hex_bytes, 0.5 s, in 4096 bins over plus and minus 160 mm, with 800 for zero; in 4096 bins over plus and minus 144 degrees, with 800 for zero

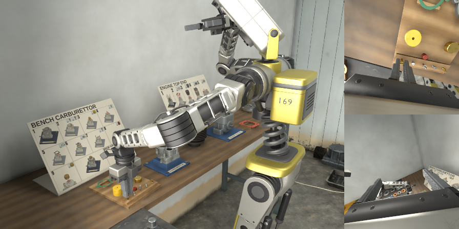R 96 60 1217, -80 7 -60, -59 15 80, 110. L -171 614 938, 0 100 0, 61 0 79, 10. Base. Camera 1482, -1 33 95, 100 2 0

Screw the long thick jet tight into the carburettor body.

8008008008008008000008218C84BB80080077AFF5800800800
